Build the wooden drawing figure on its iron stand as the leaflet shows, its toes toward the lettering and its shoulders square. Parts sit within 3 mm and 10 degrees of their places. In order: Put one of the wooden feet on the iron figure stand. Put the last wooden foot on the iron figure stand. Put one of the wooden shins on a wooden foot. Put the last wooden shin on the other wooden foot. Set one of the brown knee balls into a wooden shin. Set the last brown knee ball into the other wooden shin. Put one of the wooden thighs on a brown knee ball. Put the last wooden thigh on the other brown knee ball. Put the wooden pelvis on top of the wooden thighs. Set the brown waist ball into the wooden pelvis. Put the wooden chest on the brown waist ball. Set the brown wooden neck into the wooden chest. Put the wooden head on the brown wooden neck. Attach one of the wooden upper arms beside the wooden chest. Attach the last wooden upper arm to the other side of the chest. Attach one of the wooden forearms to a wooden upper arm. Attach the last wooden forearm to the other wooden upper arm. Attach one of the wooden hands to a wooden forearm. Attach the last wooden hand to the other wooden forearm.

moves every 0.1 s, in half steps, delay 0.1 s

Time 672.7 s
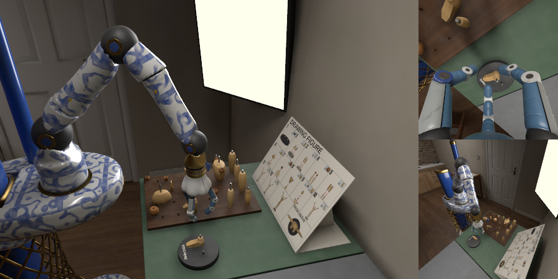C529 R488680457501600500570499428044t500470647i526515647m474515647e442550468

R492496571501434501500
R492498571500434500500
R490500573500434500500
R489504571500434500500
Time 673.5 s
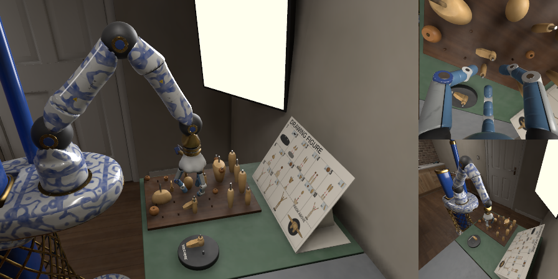C529 R484682488500600500598500520045t500470647i526516647m474515647e440550476

R499528507500496500500
R500512500
hold
hold
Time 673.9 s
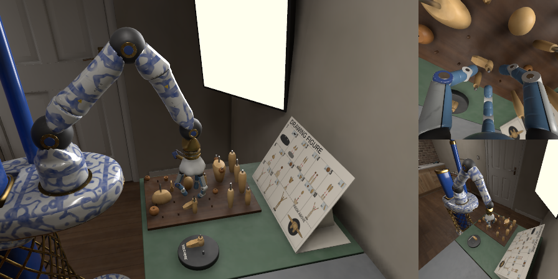C529 R483687491500600500596500528045t500470647i526516647m474515647e444554479

hold
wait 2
R501484493
R502468483
R504466463
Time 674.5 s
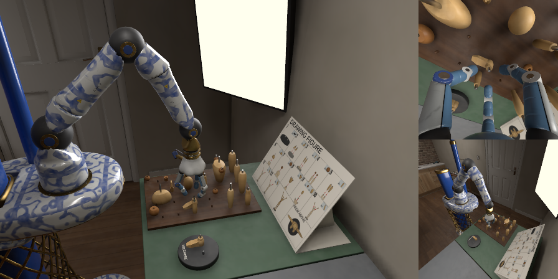C529 R483686491500600500596500527045t500470647i526516647m474515647e443553478

R507474442500502500500
R511484423500504500500
R512492410500506500500
R513496406500506500500
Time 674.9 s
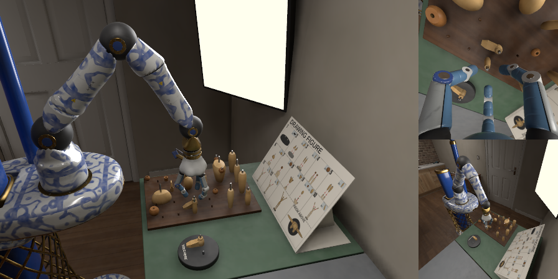C529 R485680478501600500597499526045t500470647i526516647m474515647e440549470

R511500405500506500500
R511504405499506501500
R513508406499504501500
R512512419500504500500
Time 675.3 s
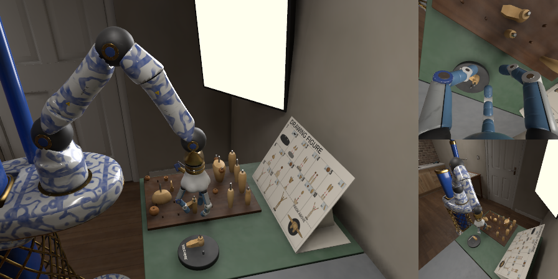C529 R488680457500600500598500521045t500470647i526516647m474515647e441550458

R510514433
R505518459499502499500
R502522483
R500516494
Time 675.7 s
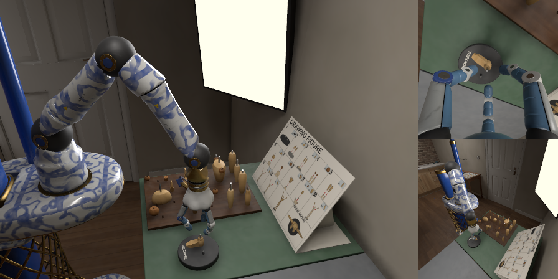C529 R490683442500600500598500519045t500470647i526516647m474515647e444554450

hold
hold
hold
hold
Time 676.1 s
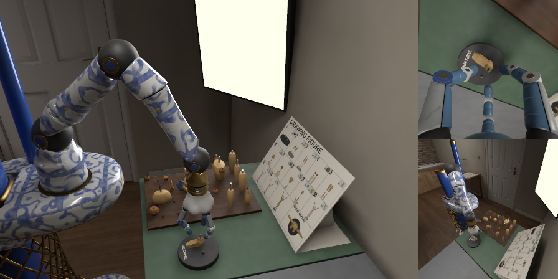C529 R490685442501600500598499519045t500470647i526516647m474515647e445555449

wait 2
R500488508
R497478521
R493478546500498500500
R492484568
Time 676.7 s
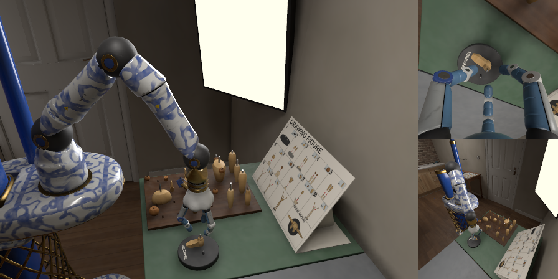C529 R490683444501600500598499519045t500470647i526516647m474515647e443553451

R488486584500496500500
R487488591501494501500
R487490594501494501500
R489494595500496500500
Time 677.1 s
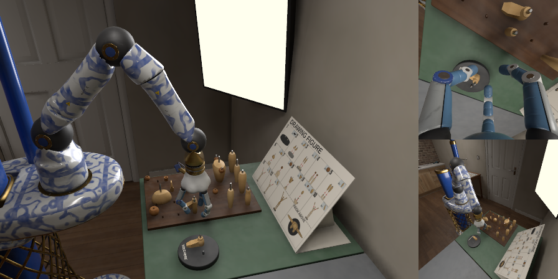C529 R487680462501600500597499522045t500470647i527516647m474515647e441550461

R487500597500496500500
R487506591501494501500
R489516574
R492526556500496500500
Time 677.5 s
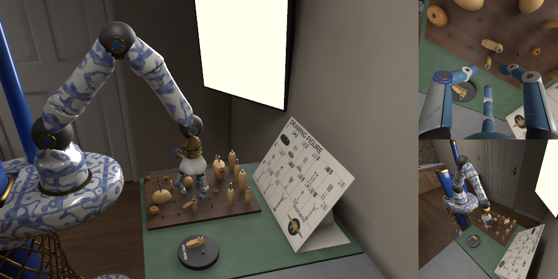C529 R484680483500600500597500526045t500470647i527516647m474515647e440549473

R496532534
R498534514
R499520501
hold
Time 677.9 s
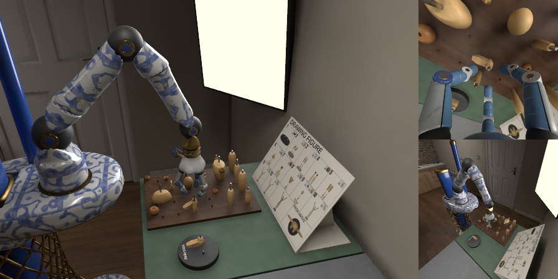C529 R483687491500600500596500528045t500470647i527516647m474515647e443554479

R500500500
hold
hold
hold
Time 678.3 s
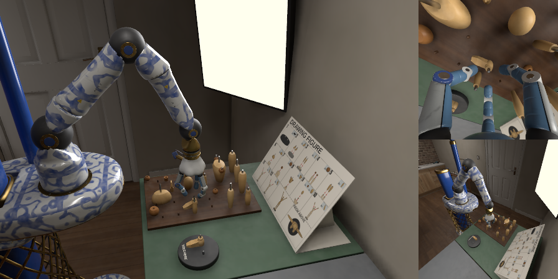C529 R483687491500600500596500528045t500470647i527516647m474515647e444554479

hold
R500512500t500506500i495497500m505497500
R501524501t500511500i490494500m510494500
R503528500t500512500i489493500m511494500
R500526500t500512500i489493500m511494500
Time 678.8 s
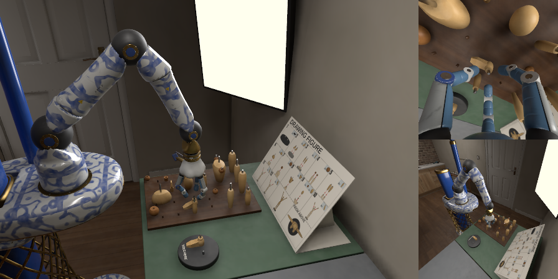C529 R483690491500600500596500528036t500474647i523514647m477513647e445556479

R500524500500502500500t500502500i497498499m503499499
R500524500t500506498i492496497m507496497
R500514500t500504500i496498500m504498500
Rt500504499i496498499m504498499
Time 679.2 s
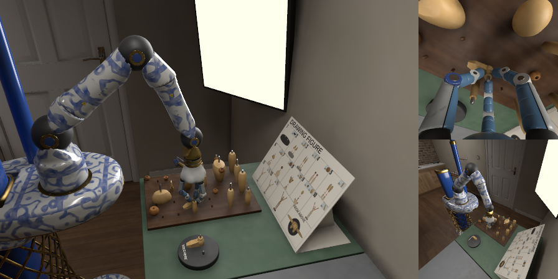C529 R483696491500600500596500527017t500483646i514508646m486508646e449560480

Rt500507497i492495496m508495496
Rt500510494i486492491m513492492
Ri487492492
hold
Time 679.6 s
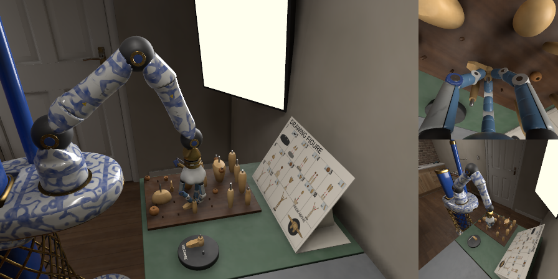C529 R483696491500600500596500527012t500486646i512507646m488507646e449560481

hold
R500478500t500509496
R500452497
R500428492
R501416484
